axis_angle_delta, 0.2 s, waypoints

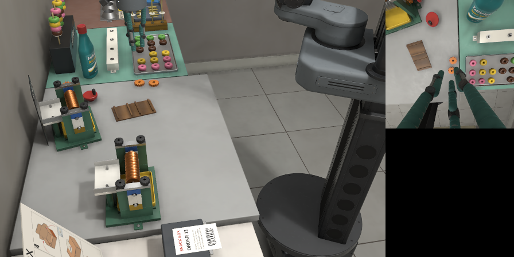R 721 19 178, 0 1 -100, 92 -40 0, 32. Base. Camera 140 1141 821, 24 -73 -64, -95 -31 0

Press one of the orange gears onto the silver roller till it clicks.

position: 0.0 -0.1 -0.5
base: 0.0 0.0 0.0
